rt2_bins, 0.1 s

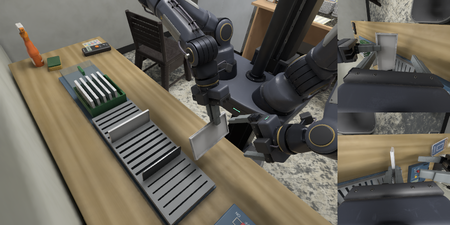R 387 95 968, 0 44 -90, -4 90 44, 7. L 387 193 978, 0 -70 -71, 0 71 -70, 103. Base. Camera 777 316 1449, -45 -52 -73, -77 64 2

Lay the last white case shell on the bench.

0 122 134 128 145 128 127 255 128 125 125 128 128 128 15 128 128 128
